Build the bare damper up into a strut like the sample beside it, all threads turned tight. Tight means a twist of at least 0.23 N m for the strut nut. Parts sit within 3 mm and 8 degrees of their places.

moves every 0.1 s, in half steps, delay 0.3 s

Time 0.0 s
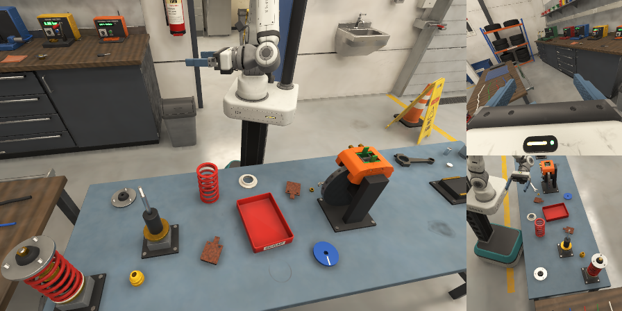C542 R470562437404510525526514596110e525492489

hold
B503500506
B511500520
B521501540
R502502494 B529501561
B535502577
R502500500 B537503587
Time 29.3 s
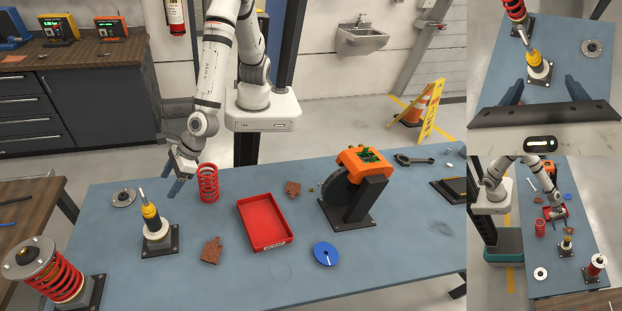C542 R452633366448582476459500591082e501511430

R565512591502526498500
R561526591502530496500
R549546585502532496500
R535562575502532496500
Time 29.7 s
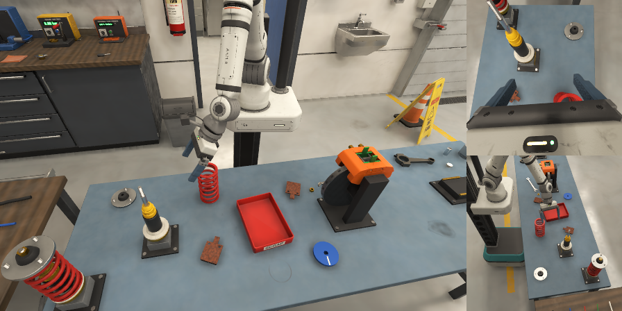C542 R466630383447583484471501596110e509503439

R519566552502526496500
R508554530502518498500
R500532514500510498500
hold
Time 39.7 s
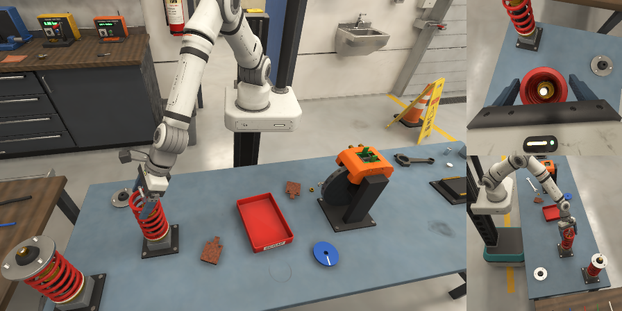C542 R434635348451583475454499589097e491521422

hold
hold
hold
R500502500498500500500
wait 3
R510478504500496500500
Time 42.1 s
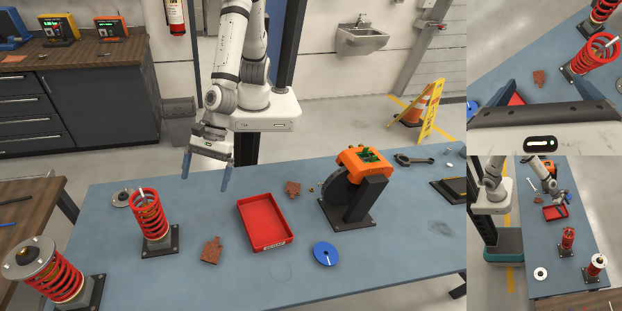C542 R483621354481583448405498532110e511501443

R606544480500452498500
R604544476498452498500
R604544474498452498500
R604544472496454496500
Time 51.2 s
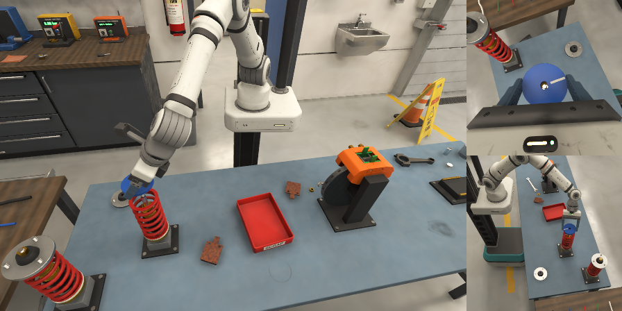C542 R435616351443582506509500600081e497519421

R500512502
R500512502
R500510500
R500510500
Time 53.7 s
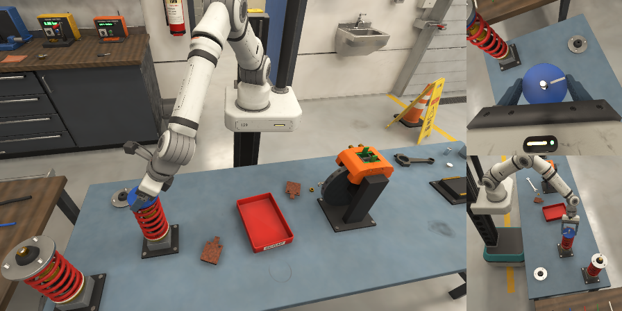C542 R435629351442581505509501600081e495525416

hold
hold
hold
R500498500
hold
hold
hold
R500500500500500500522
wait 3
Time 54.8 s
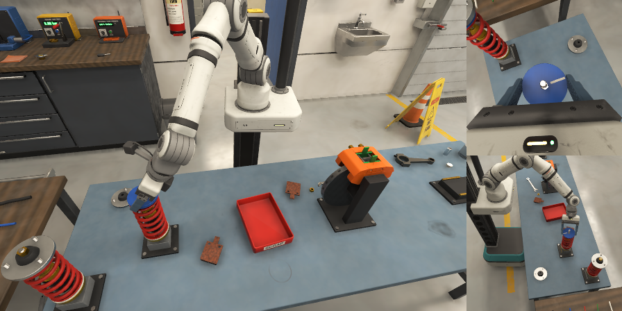C542 R435629351442581505509501600081e495524417

hold
hold
hold
hold
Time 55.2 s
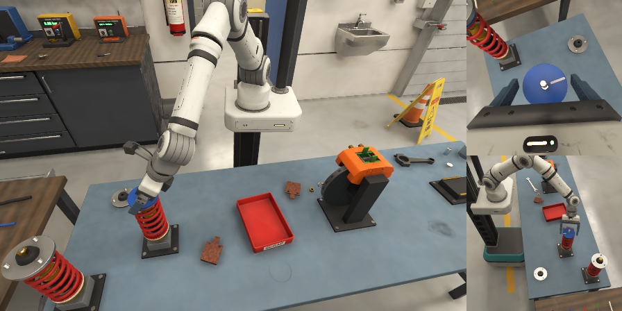C542 R435629351442581505509501600103e495524417

R502480502502496498500
R502458506502492498500
R486438516500488500500
R466438527500486500507
R443454545500486500500
R431478561500486500500
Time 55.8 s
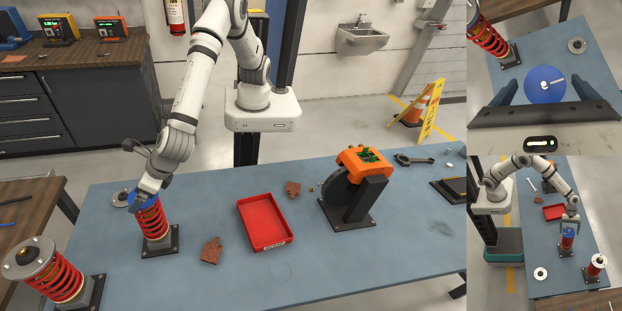C542 R436625351443582504507500600103e496522419

R427508573500488500500
R431532575500490500500
R437554575500494500500
R443564571500494502500
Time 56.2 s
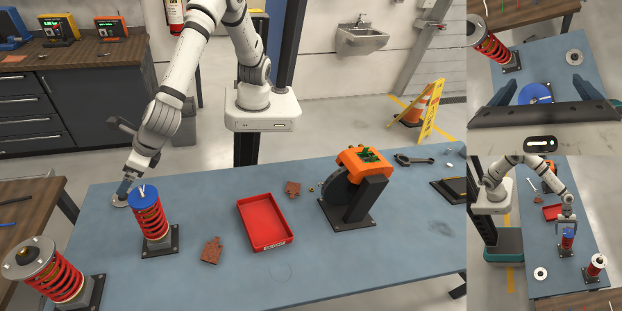C542 R426616359442582498497500600110e493515428

R449572569
R453576565500496500500
R453582561
R455586557502498500500
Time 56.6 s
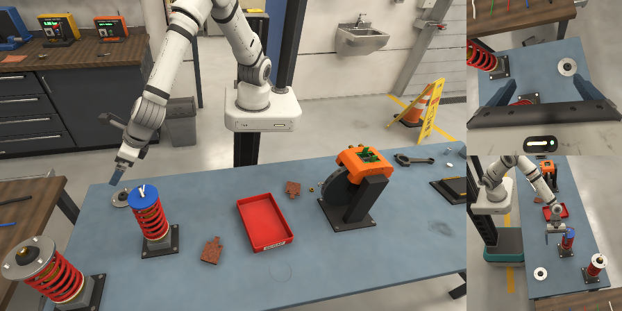C542 R412625374443582495491500600110e485515433

R457590553502498500500
R459592549500498500500
R459594545
R459596541500498502500
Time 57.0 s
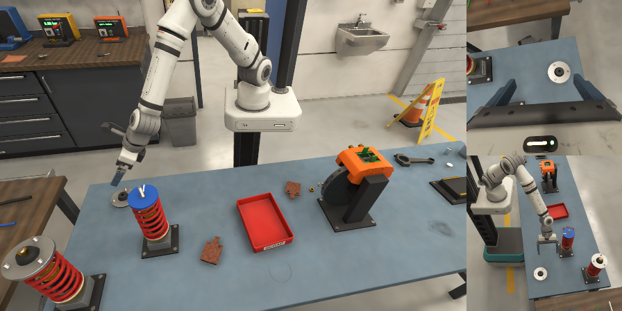C542 R403642386443582494489500599110e474521433

R461596533500496502500
R466594525
R472578516
R480558508
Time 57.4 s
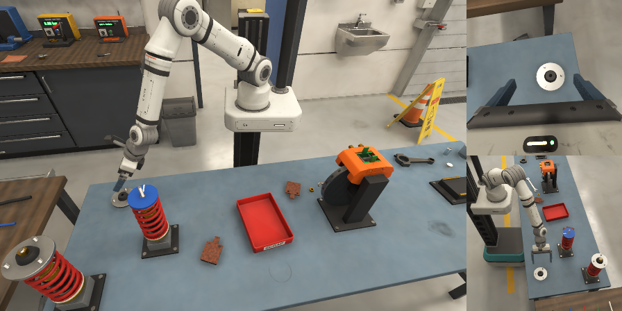C542 R394661396443582493488500599110e462533432

R490530502
hold
hold
R500498500
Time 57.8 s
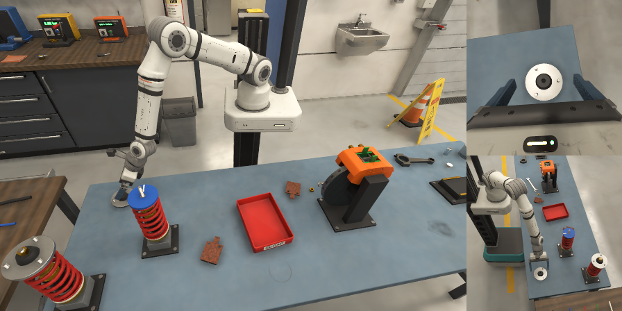C542 R388677399443582492487500599110e453546430

hold
R494510498
R488528494
R484542492
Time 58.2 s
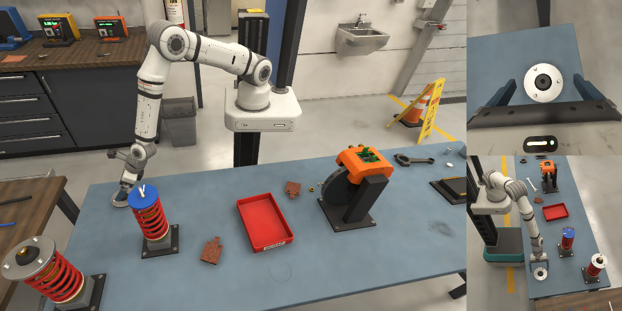C542 R388679399443581492487500599110e453547430

R488548494
R494542496
R498538498
R500528498
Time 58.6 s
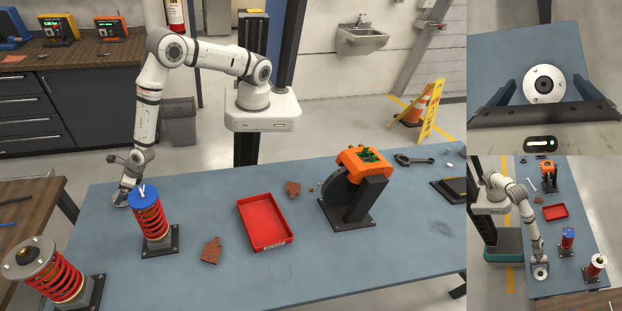C542 R386685398443581492487500599110e451552429

R500516500
hold
hold
R500498500500500500472
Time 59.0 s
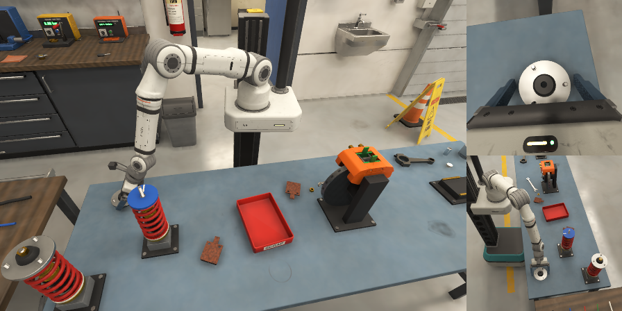C542 R385692398443581492487500599110e449559428

hold
hold
hold
hold
hold
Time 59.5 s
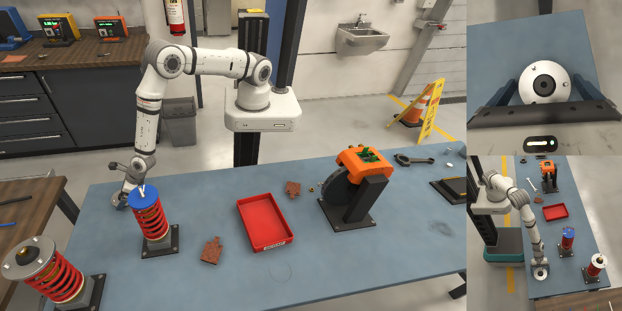C542 R385692398442581492487500599106e449560427

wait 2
R504472498500502500500
R508440494
R516406486500504500500
R528392482
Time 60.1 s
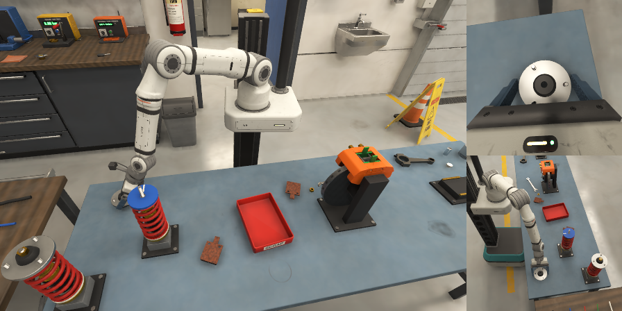C542 R385692398443581492487500599099e449560427

R534384475500504500500
R538384471
R539388467500502500500
R541390467
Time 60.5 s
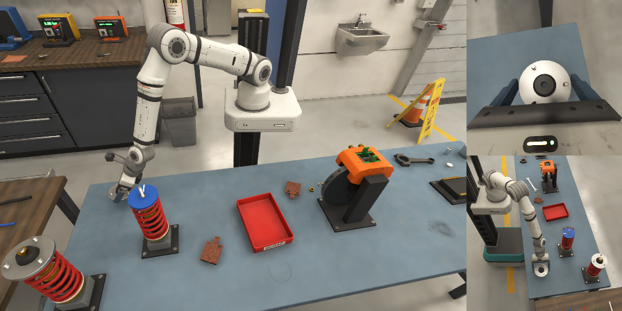C542 R388676396443582494489500599099e455546429

R541390465
R543388463
R545390459
R545394457
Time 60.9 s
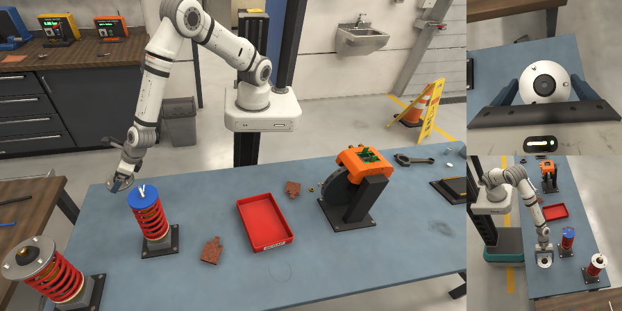C542 R396654389443582494490500600099e467530431

R547398453
R551400449500498500500
R555406443
R559414439500496500500
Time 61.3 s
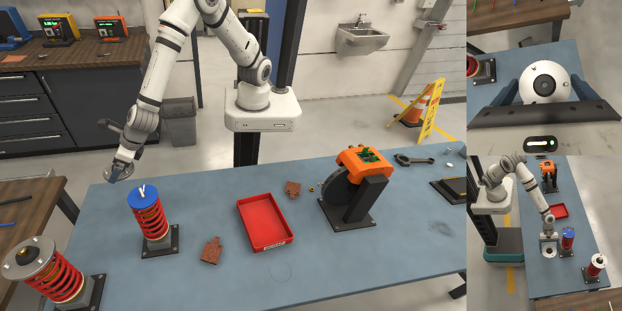C542 R405632382443582495490500600099e479517435

R567430431500494500500
R573448423500492500500
R575480419500488500500
R569512423498486500500
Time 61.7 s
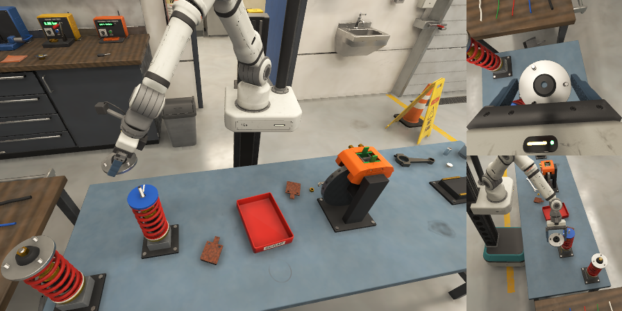C542 R416614371443582494489500599099e490510437

R553536443498488500500
R535540463500492500500
R516526482500496500500
hold
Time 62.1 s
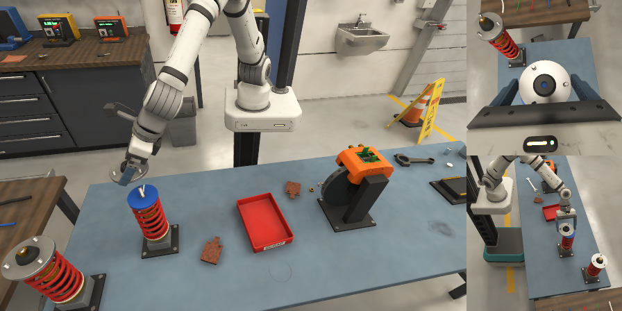C542 R431609355443582490481500598099e497510432

hold
hold
hold
R500502500
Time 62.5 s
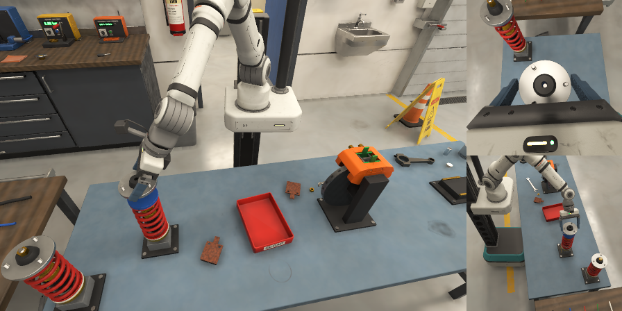C542 R436614350444582487478500598099e498513428

R500506500
R500508500
R500510500
R500510502
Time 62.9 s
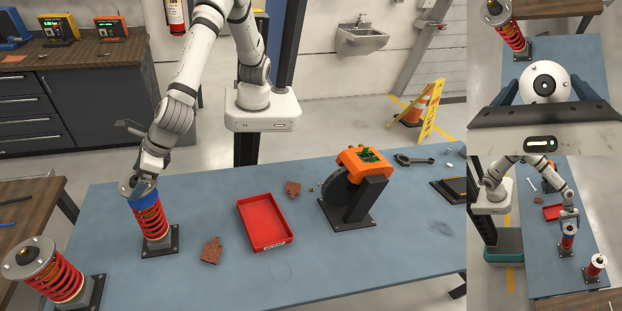C542 R436615350444582487478500598099e498513428

R500510502
R500510500
R500510500
R500508500
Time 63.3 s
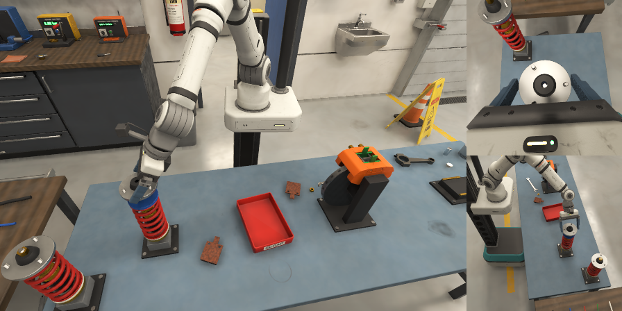C542 R436617350444582487478500598099e497514427

R500508500
R502510500
R502510500
R500510502
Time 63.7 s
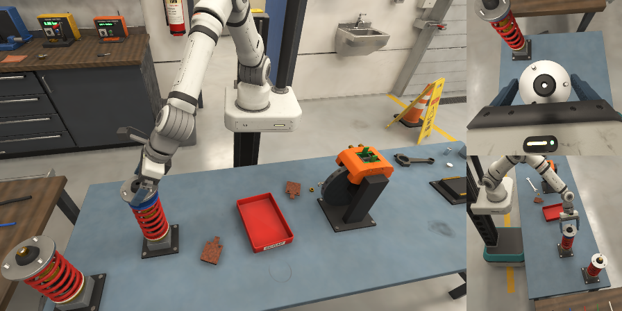C542 R435619350444582487478500598099e497515426

R500510502
R500510502
R502510500
R500508500
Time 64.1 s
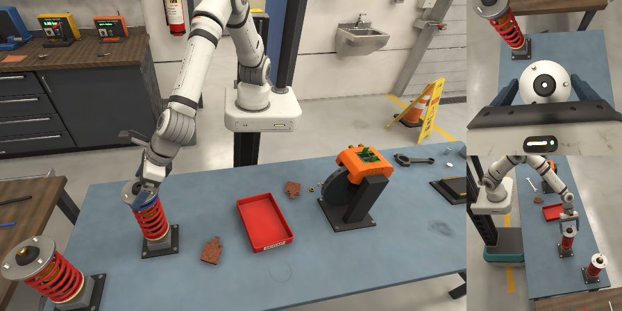C542 R436622350444582487478500598099e496516425

R500510500
R500510502
R502510502
hold
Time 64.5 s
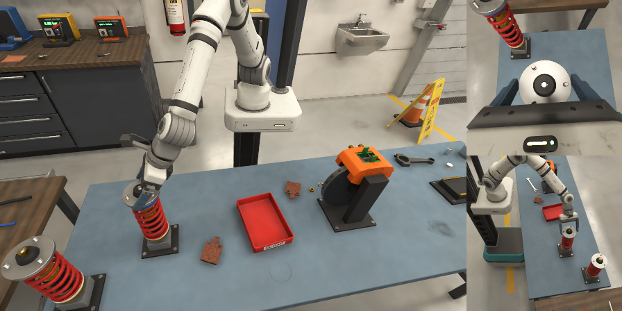C542 R435624350444582487478500598099e496517424

R500502500
R500500500
hold
hold
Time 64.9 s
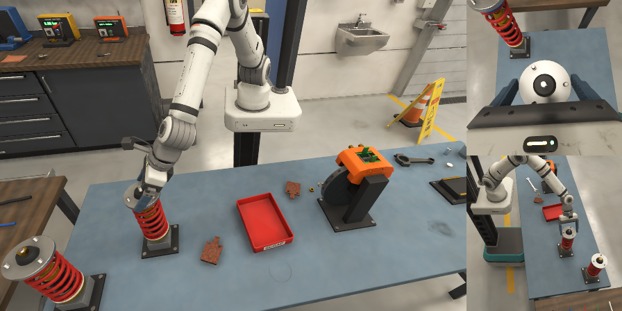C542 R435626350444582487478500598099e496518423

R500500500500500500511
hold
hold
hold
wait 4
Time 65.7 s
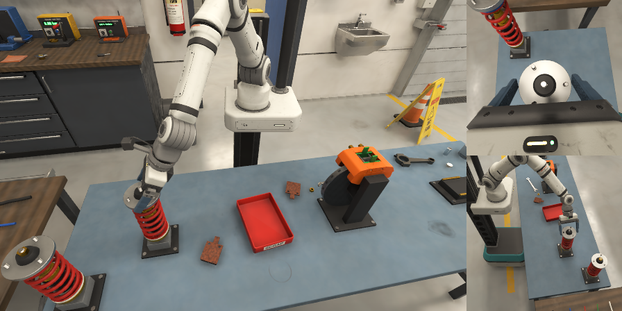C542 R435626350444582487478500598107e496518423

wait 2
R518478504500496500500
R540458507500494500500
R574452511500490500500
R598468516500486500500
R612494520500484500500
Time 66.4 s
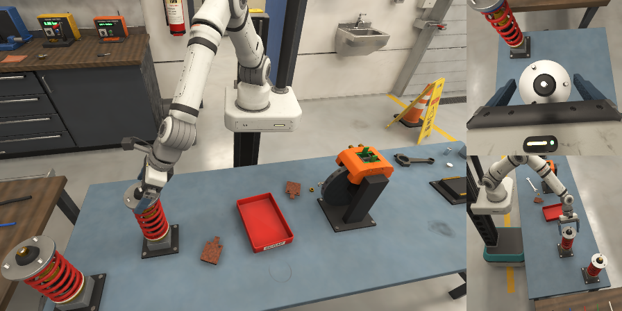C542 R436625350444582487477500597110e496517424

R614518524500482500460
R610540526500482500460
R604554528500482498460
R598564532502484498460
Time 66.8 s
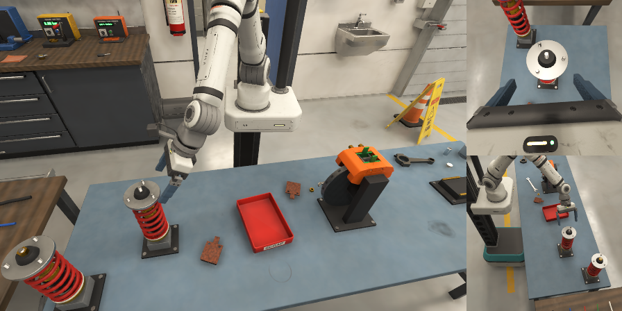C542 R454619353445581482469500595110e506509430

R593568535502484498460
R589574539500484500460
R585576541500484498461
R583576543500484498500
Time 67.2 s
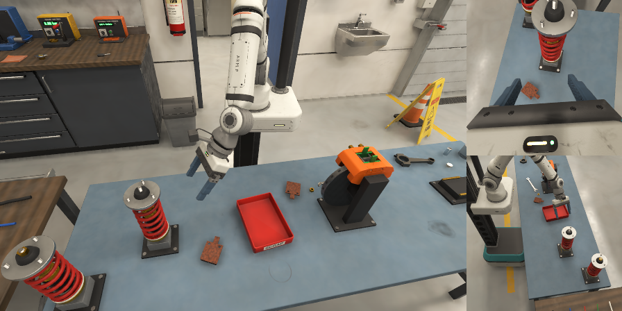C542 R475629359448582475457500590084e514508430

R581576543500484498500
R581576545500484500500
R583576547500482500500
R585572549500480498500
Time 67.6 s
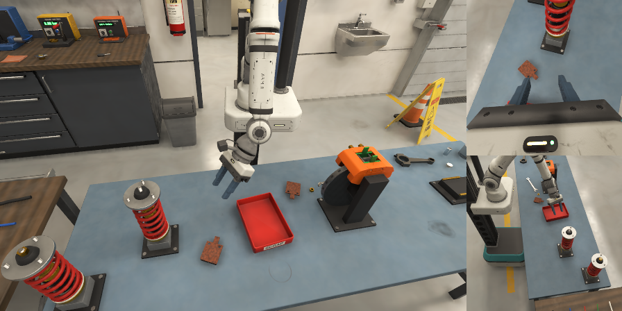C542 R493644367451582470447500585048e522512425

R587568551500478498500
R589562551500478498500
R591558551502474498500
R595552551502472498500
